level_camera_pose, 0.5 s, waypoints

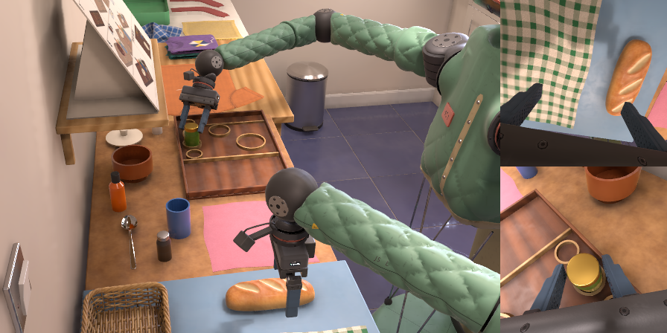R -159 844 1495, -23 70 -68, -95 0 33, 51. L 81 753 748, 0 100 0, -14 0 99, 110. Base. Camera 915, 1 55 84, 100 -2 0
R460711624477570432405500533051 L520688437500600500486500599110 B500500500

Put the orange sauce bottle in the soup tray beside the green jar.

R461708626
